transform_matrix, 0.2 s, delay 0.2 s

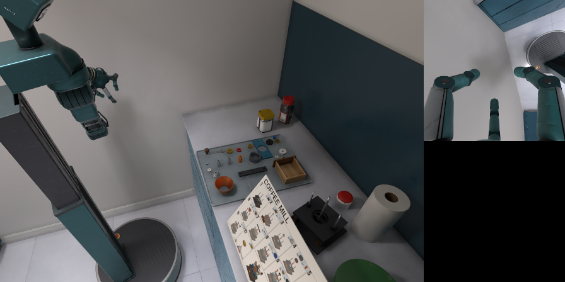R 231 333 308, 29 19 -94, -86 -37 -34, 76, tips 0 -40 154, 43 25 153, -43 25 153. Base. Camera 78 -890 991, 38 63 -68, 83 -55 -4
matrix: 0.418 -0.862 0.286 0.231 -0.907 -0.375 0.194 0.333 -0.060 -0.341 -0.938 0.308; gripper: 0.076; thumb: 0.000 -0.040 0.154; index: 0.043 0.025 0.153; middle: -0.043 0.025 0.153
base: 0.000 0.000 0.000

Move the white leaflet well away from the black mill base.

matrix: 0.417 -0.862 0.286 0.231 -0.907 -0.375 0.194 0.333 -0.060 -0.341 -0.938 0.308; gripper: 0.063; thumb: 0.000 -0.022 0.153; index: 0.042 0.024 0.153; middle: -0.042 0.024 0.153
